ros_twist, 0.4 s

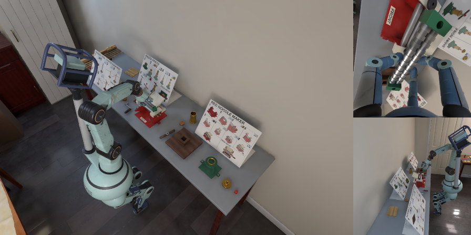R 374 113 248, 43 9 -90, 90 -3 42, 32, tips 0 -31 147, 15 13 144, -16 13 144. Base. Camera -244 -877 1396, 44 48 -76, 73 -69 -2

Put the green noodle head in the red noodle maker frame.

twist: {linear: {x: 0.000, y: 0.000, z: 0.000}, angular: {x: 0.00, y: 0.00, z: 0.00}}
gripper: {position: 0.017}
thumb: {thumb_x: 0.000, thumb_y: 0.000, thumb_z: 0.000}
index: {index_x: 0.000, index_y: 0.000, index_z: 0.000}
middle: {middle_x: 0.000, middle_y: 0.000, middle_z: 0.000}
cmd_vel: {linear: {x: -0.020, y: 0.104}, angular: {z: -0.002}}
